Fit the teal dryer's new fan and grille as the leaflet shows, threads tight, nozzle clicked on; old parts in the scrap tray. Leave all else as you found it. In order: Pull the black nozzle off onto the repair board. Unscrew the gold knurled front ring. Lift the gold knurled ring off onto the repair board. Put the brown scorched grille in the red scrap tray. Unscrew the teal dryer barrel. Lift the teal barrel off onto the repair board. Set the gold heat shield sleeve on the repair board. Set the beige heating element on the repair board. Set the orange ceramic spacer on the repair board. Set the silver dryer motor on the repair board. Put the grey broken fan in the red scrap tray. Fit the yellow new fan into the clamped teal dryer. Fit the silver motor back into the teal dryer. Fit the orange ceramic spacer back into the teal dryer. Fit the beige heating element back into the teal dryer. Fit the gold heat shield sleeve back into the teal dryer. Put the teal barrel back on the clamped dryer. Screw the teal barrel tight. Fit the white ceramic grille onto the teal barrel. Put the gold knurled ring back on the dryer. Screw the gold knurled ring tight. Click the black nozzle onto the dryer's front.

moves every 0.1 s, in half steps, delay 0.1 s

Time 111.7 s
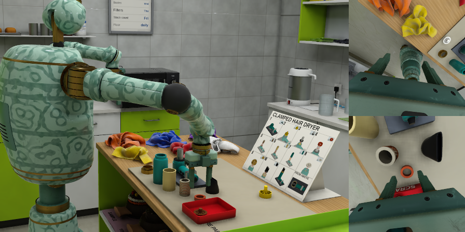C511 R527640636501600500592500539056e502551577 L430590758500600501574500433086e362531783

R478422577
R476434589500500500500
R473448597
R472460602
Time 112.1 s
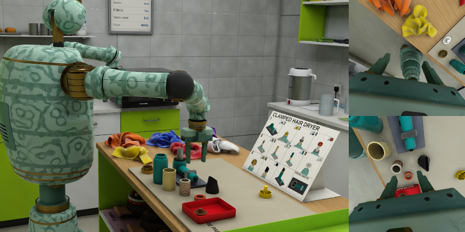C511 R522623652500600500592500539053e505543586 L430590758500600501574500433086e362531783

R470470606
R470478608
R469490610
R470500608
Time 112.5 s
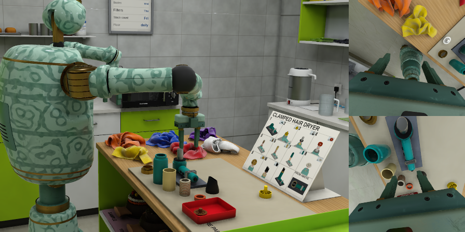C511 R516616675500600499592500539053e507541605 L430590758500600501574500433086e362531783

R473512598
R477520585503498499500
R486524554
R494522525
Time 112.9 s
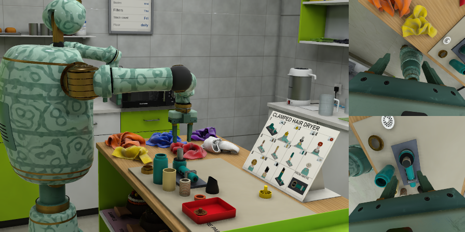C511 R509618697499600499592501539053e504544626 L430590758500600501574500433086e362531783

R499516508
R499508502
R500502500
R500500500
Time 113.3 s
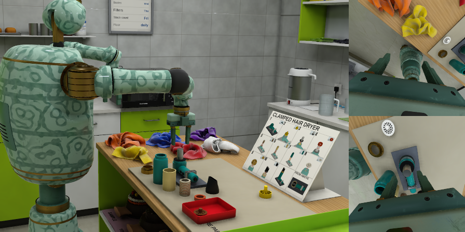C511 R508621700500600500592500540053e502546630 L430590758500600501574500433086e362531783

hold
hold
R501526498
R501552498
R499554497
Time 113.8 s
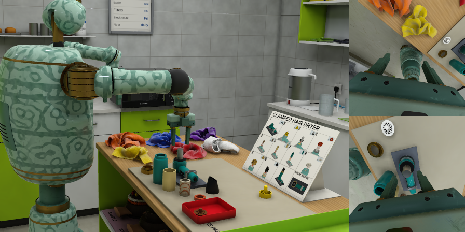C511 R508623700500600500592500540053e502548630 L430590758500600501574500433086e362531783

R498538499
R498520499
hold
hold
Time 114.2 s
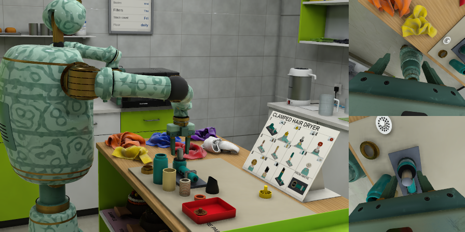C511 R508632700500600500592500540053e502553631 L430590758500600501574500433086e362531783

R500500500498500499466
hold
R500498500
hold
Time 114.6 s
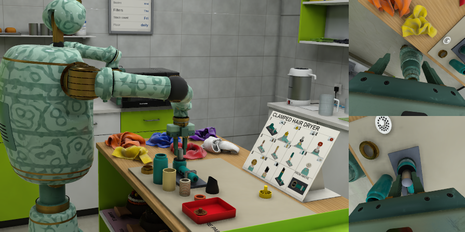C511 R508633700500600499592500540026e501553632 L430590758500600501574500433086e362531783

hold
R501498498503500499492
hold
R500498500500500500500
hold
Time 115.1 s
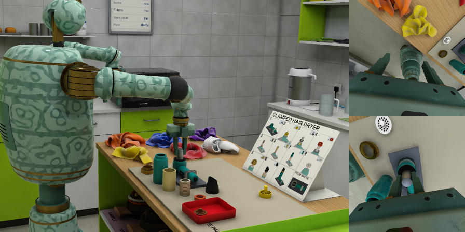C511 R508633700500600501592500540026e502553631 L430590758500600501574500433086e362531783

hold
R500470500
R502440494
R515430475
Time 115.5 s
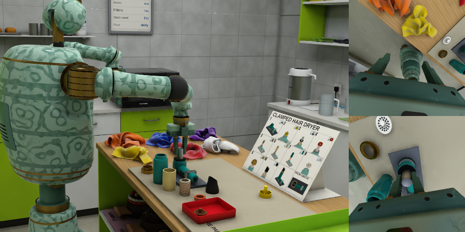C511 R508630700500600500592500540026e502552631 L430590758500600501574500433086e362531783

R529438453
R545452429
R555468413
R559482406
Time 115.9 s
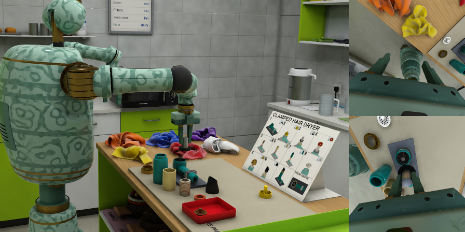C511 R515617691501600500592499540026e505543621 L430590758500600500574500433086e362531783

R561490407
R561500407
R559506406
R559516408
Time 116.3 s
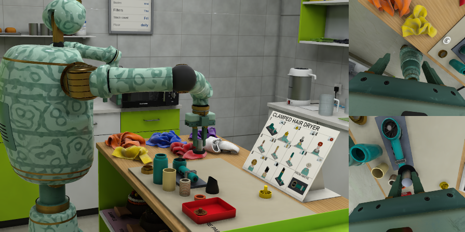C511 R529615671500600500592500540026e507541603 L430590758500600500574500433086e362531783

R560524411
R559536412
R554550417
R546566427
